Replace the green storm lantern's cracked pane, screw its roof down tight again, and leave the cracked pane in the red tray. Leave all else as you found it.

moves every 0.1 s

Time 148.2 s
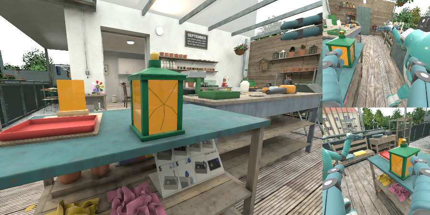C510 R567468310401508510511508599126t500425646i512574647m488574647e621512248 L436467274592506539539492408126t500575645i512426647m488426647e398524212 E462510

hold
R500497500e497504506 L500497500
R501490499e491508516 L501489499e497487495
R501483499501500501500e488505521 L501481499501500501500e496477492
R501476499e489498523 L500475499e497470493
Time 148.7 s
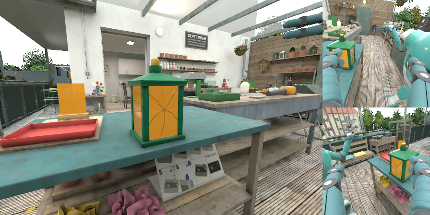C510 R568468309401507510511507599126t500425646i512574647m488574647e619520254 L436466273592507539539493408126t500575645i512426647m488426647e397524210 E462510

R501472499501500500500e491492524 L501471499501500501500e497468494
R501475499e492490519 L501474499e500470493
R501479499e492488514 L501478499e503472492
R500480499500500501500e492488512 L501480500e505473492
R500480500e492487512 L500480500e505473492
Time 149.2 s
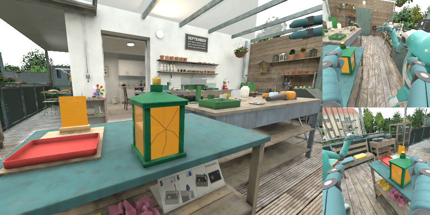C510 R569469307401506510511506599126t500425646i512574647m488574647e615529262 L438467271592507539539494408126t500575645i512426647m488426647e399522205 E462510

R500481501e492487513 L499482500e506473491
R499485501500500499500e491487512 L499487501e508474489
R498492502499500498500e490491510 L499496503498500499500e510480488
R498499503498501498500e492497507 L498504503e506492491
R499502502 L498506502499500499500e501500496
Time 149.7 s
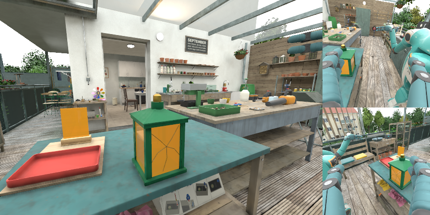C510 R569477308401508510511508599126t500425646i512574647m488574647e611536268 L438476272592506539539492408126t500575645i512426647m488426647e403523199 E462510

hold
hold
hold
B500500499
B501503494
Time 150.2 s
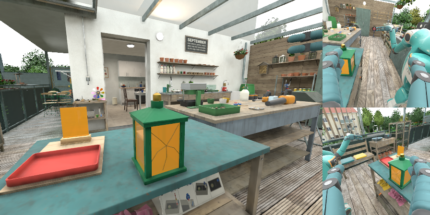C510 R569476308401508511511508599126t500425646i512574647m488574647e611536268 L438475271592506539539492408126t500575645i512426647m488426647e403523198 E462510

B503506485
B505510475
B507514467
B508517459
B510520450
